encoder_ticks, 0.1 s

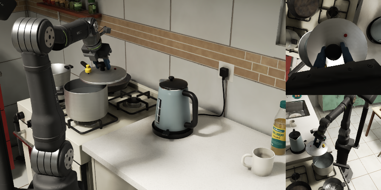R joints -79 1 94 -5 56 10, 124 472 268, 16 46 -87, 95 -32 0, 41. Camera 404 -1085 819, -7 91 -40, 100 7 -1
1144,2063,3120,1993,2680,2157,41

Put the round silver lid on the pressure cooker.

1081,2089,3110,2003,2659,2146,31
